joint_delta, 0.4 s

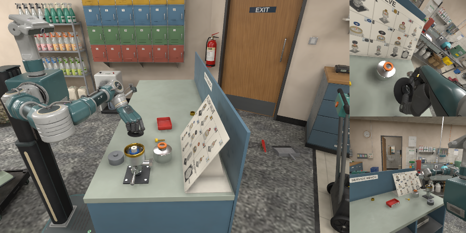R joints 96 42 -92 119 60 -104 112, 514 -127 158, 2 1 -100, 77 -64 1, 18, tips 17 23 107, 17 68 108, 6 44 65, -10 42 58, -21 41 52. Torso joints 689. Base. Camera 701 -906 648, -1 89 -46, 100 0 -1

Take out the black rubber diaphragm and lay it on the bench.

R415460433482406551572485t499501499i500495498m500500500r500500500l500500500 T498 B500500500
